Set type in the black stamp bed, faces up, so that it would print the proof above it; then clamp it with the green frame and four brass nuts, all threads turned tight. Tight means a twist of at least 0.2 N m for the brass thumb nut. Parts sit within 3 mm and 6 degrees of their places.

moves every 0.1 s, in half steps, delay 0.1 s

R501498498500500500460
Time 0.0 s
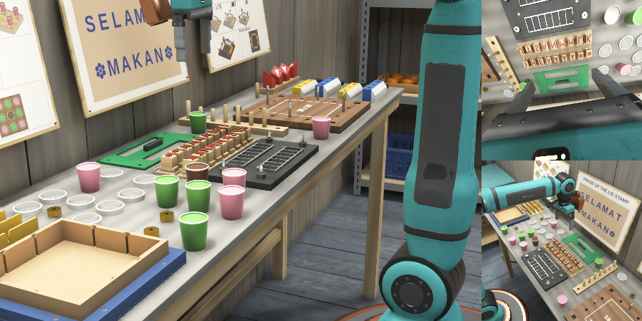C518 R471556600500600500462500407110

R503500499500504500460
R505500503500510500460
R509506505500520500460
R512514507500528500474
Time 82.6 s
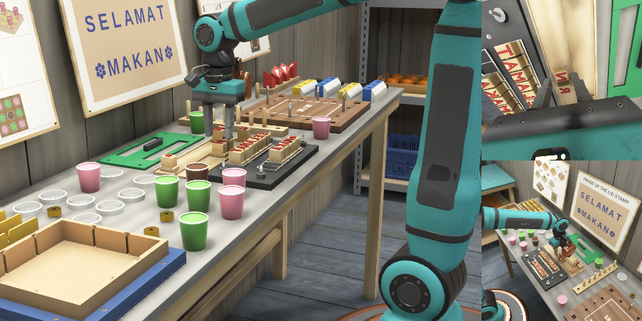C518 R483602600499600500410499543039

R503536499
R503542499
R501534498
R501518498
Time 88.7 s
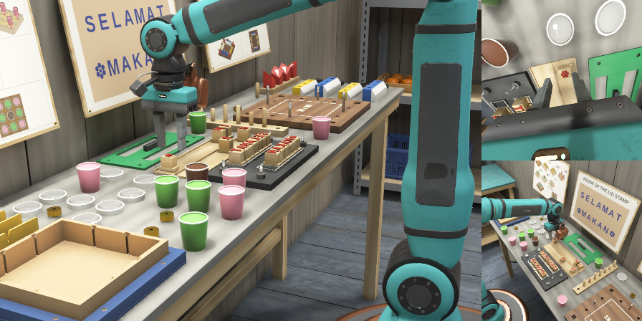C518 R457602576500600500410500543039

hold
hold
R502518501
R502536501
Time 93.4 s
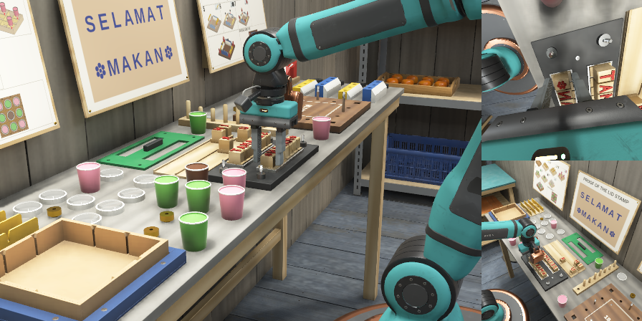C518 R510607568500600501410500543039

R501498498
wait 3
R502488501
R502474501
R503458499
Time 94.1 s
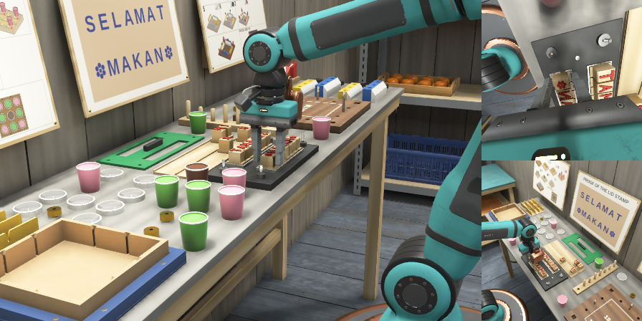C518 R510606568500600501410499543039

R496450503500500500487
R472454521501500503500
R443464544502500505500
R419478563502500508500
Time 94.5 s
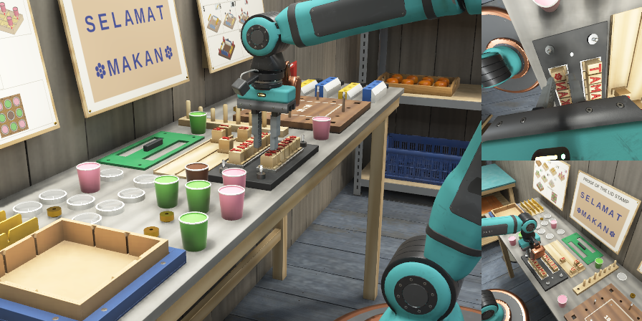C518 R506598571498600501410498543026

R406486571504500509500
R401492575506500510500
R401496575506500510500
R403498576505500512500
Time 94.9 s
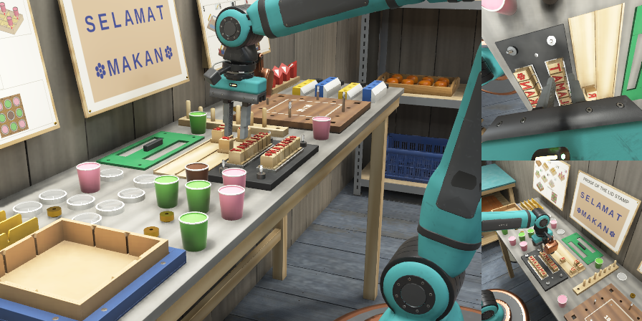C518 R489597584493600503410492543026

R403498576505500512500
R403500576507500513500
R403500576508500511500
R401502575508500511500
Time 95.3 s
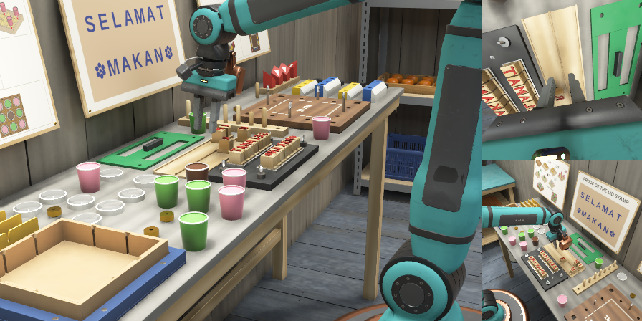C518 R471597597487599506411485543026

R401504575506500510500
R401508575505500512500
R405510573505500512500
R419512563506500510500
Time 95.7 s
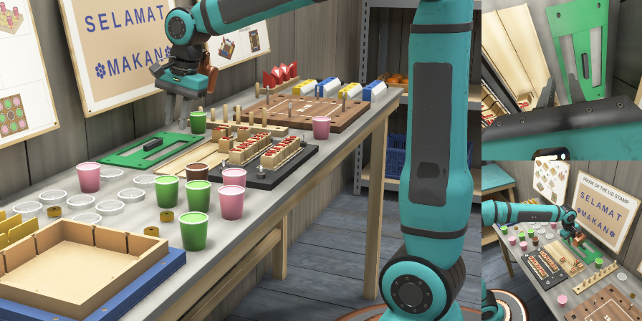C518 R454598611481598509412479542026

R437516547505500507500
R461518529
R482520513
R494512503
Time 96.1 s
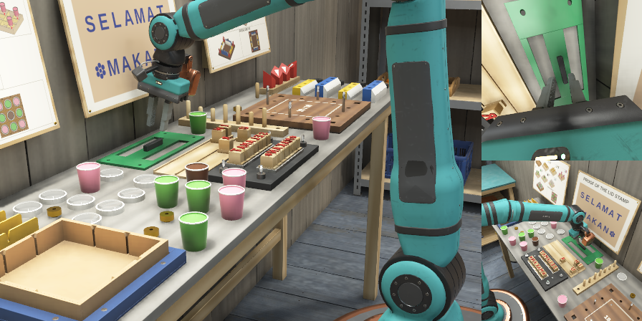C518 R445602617478597511412476541026

hold
hold
hold
R499514502501500503500
R495528504501502503500
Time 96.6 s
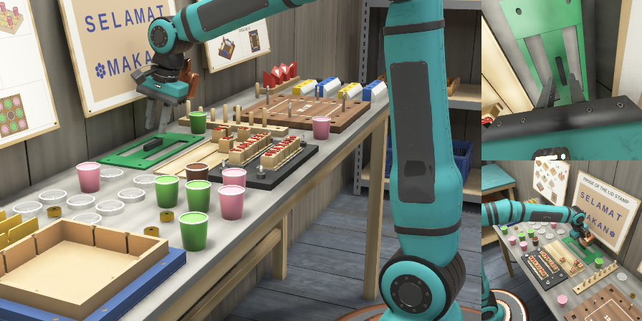C518 R445603618477597511412475541026

R493538505
R493538505
R494532503
R496524503
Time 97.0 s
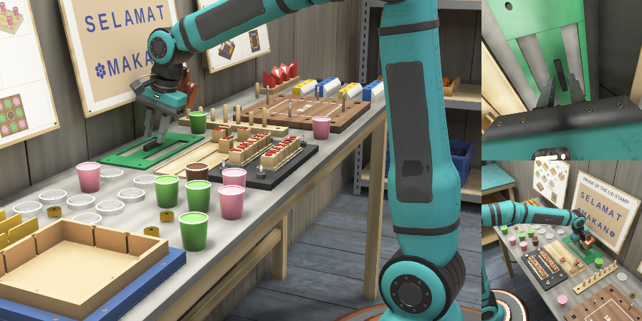C518 R443610619477597511413474542026

R497512501
hold
hold
R501498498500500500484
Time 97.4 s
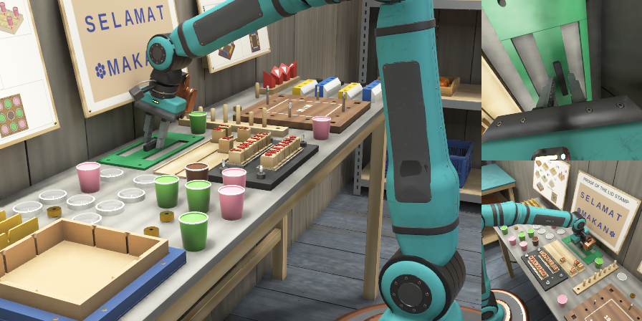C518 R443612619477597511413474542026

hold
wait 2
R503498499
R509498496497500494496
R517498491492500486500
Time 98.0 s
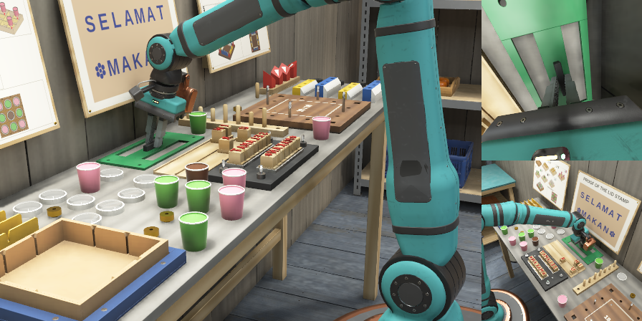C518 R443612619477597511413475542014

R523500488489500478500
R528500486488500473500
R528500486486500472500
R526500487487500474500
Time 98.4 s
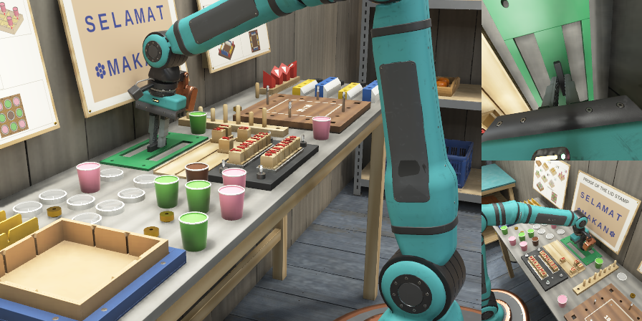C518 R446612617490599505411489543013

R517500491491500483500
hold
hold
R503498499501500498494
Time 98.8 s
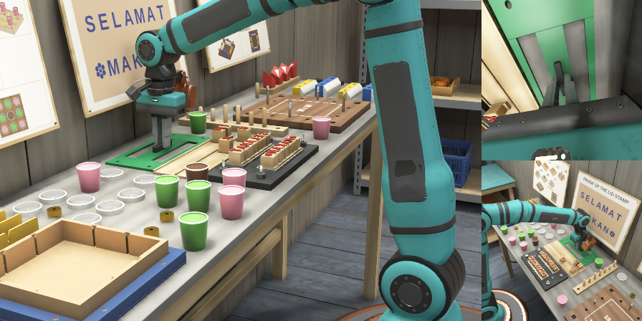C518 R449612616499600500410499544012

R503498499501500498494
R503498499500500500494
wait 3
R501486498
R501468498
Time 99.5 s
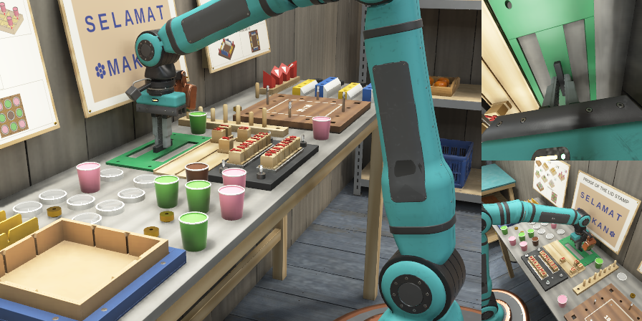C518 R449612616499600500410499544012

R501430498
R506404497
R532408484
R563436469
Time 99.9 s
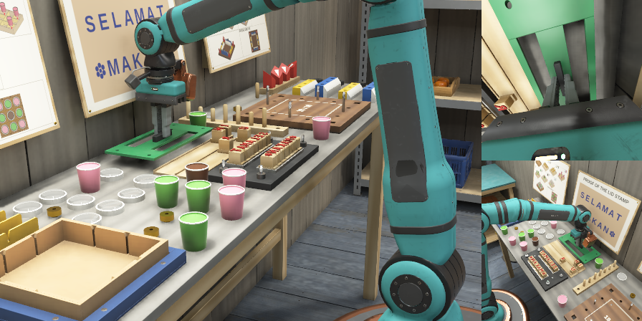C518 R450601616499600500410499544012

R591462457
R602476452
R606484449
R607486447
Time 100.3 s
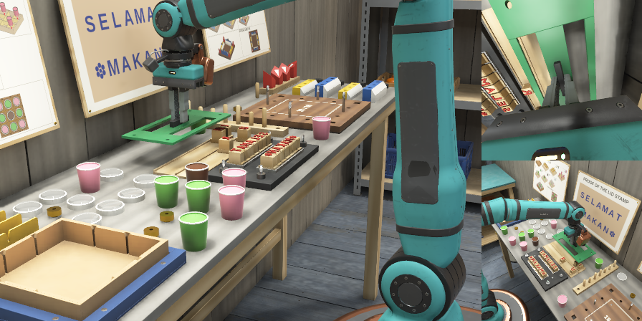C518 R465595609499600500410499544012

R609488448
R609490448
R608492450
R608494450
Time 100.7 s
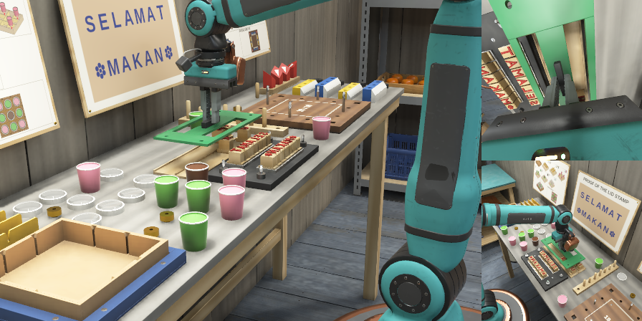C518 R484594600499600500410499544012

R609496448
R606498449
R591504457
R570508465
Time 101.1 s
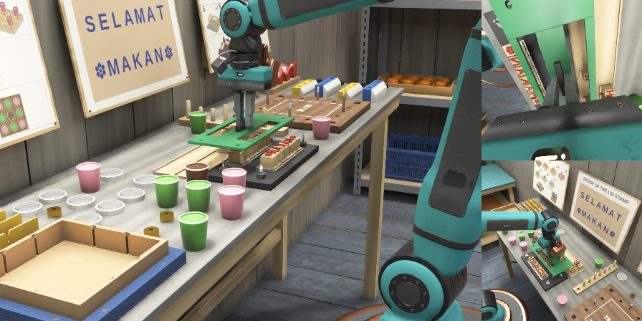C518 R502594591499600500410499544012

R541516479
R521516491
R505512498
hold
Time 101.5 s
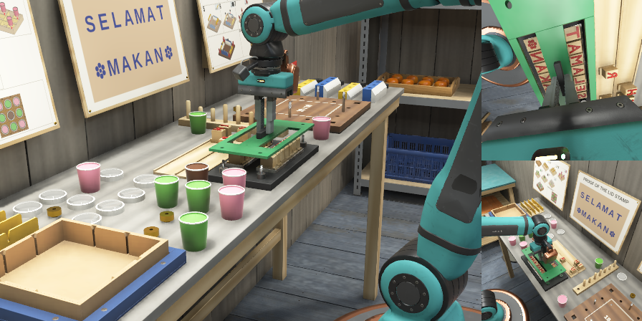C518 R509597588499600500410499544012

hold
hold
R503502499500498500500
R503512499
R503520499
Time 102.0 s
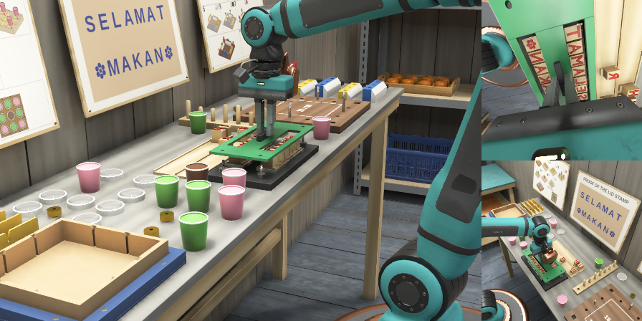C518 R509598588499600500410499543012

R503524499
R501524498
R501522498
R501518498
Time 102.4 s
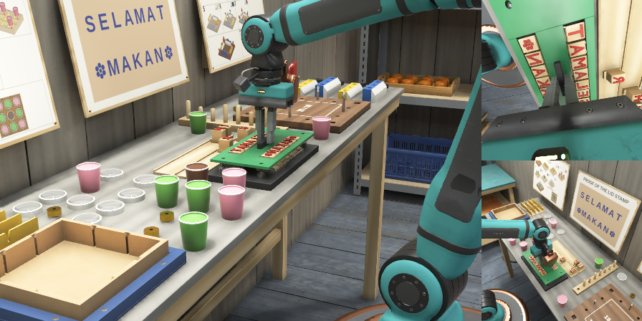C518 R509603588499600500410500543012

R503512499
hold
hold
hold
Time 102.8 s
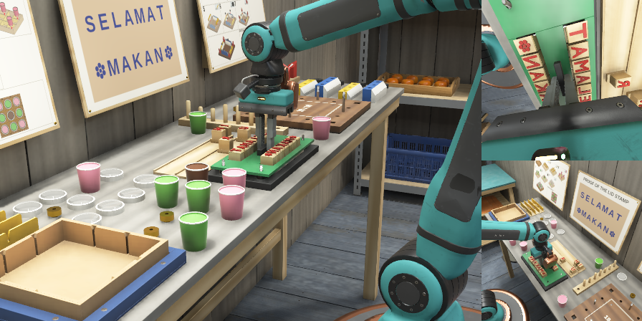C518 R509606588499600500410499543012

R500500500500500500510
R500500500500500500508
hold
hold
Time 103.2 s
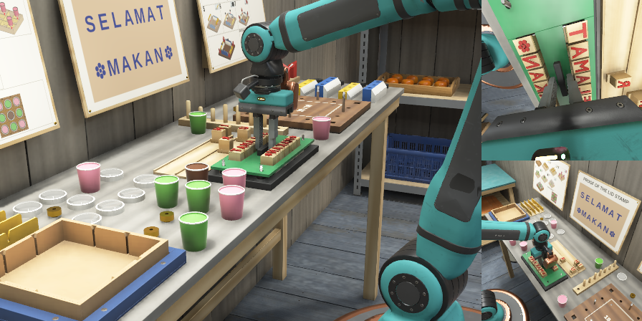C518 R509606588500600500410500543020

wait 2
R501488498
R503476499
R503460499
R498454495500500500518
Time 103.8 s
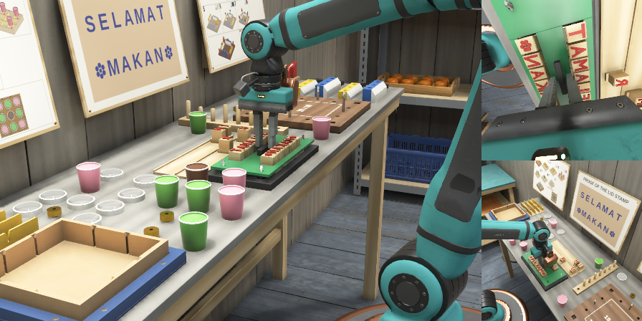C518 R509603588499600500410500543020

R483460465
R464472432
R450484406
R443490393500500500500
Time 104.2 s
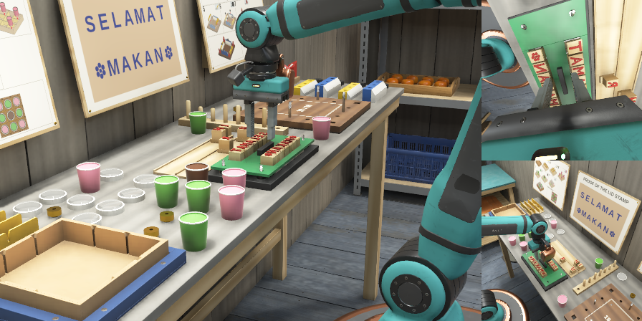C518 R504597578500600500410500543038

R441494387
R440494386
R440496386
R440498386
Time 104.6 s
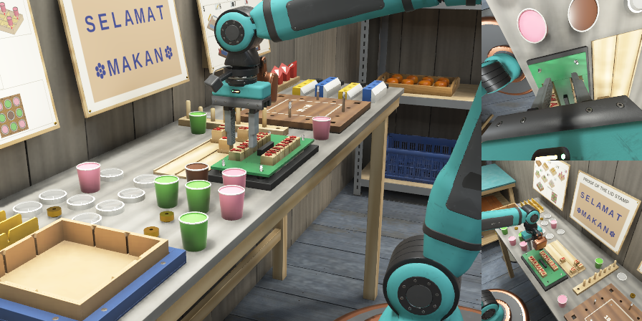C518 R494596559500600501410500543038

R440498386
R440498386
R438500385
R438500385
